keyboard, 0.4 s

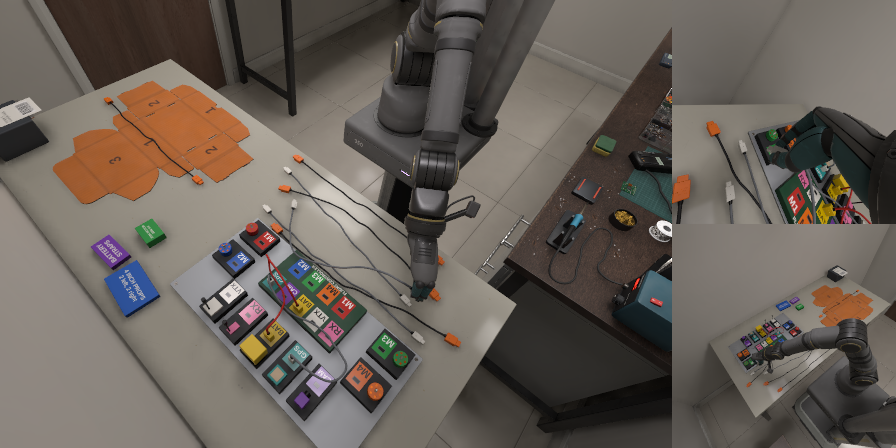R 178 572 263, 6 99 -9, -19 -8 -98, 2, tips 12 29 105, 13 51 106, 5 37 56. Base. Camera 696, 4 82 58, 100 -5 0

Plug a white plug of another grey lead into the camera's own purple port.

> d36 f28 w11 k9 e15 l16 x2
